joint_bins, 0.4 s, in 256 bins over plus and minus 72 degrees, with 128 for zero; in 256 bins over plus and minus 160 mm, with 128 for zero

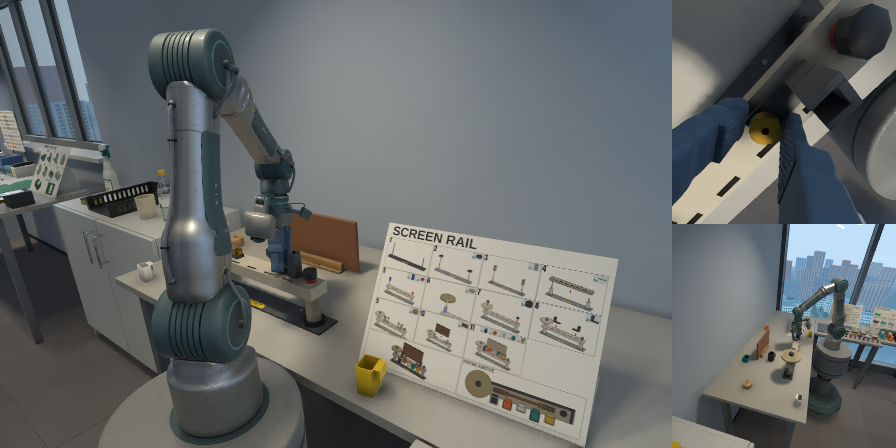R joints -42 9 123 0 59 -90, 299 243 137, -15 -13 -98, -73 -66 19, 33. Torso joints 63. Base. Camera -145 -645 588, 54 77 -34, 80 -59 -7

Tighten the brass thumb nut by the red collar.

122 125 132 110 121 58 93 128 128 128 128
